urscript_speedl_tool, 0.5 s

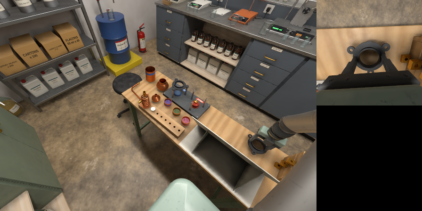R 567 720 276, 0 100 0, 74 0 -68, 70. Base. Head 46 53. Camera 765, 0 80 60, 100 0 0

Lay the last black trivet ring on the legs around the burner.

speedl(in_tool([0.005, -0.203, -0.091, 0.00, 0.00, 0.02]), a=5)
rq_move(119)
set_base([0.000, 0.000, 0.000])
set_head([0.00, 0.00])
